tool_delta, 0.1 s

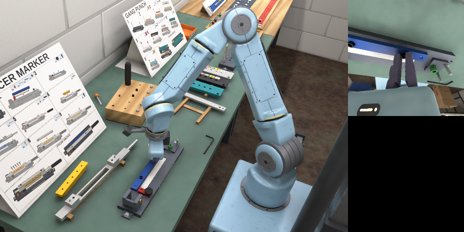R 7 816 820, 0 100 -1, -6 1 100, 9. Base. Camera 1717, 5 62 78, 100 -9 0

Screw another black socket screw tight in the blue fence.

R499501500499500525492 B500500500
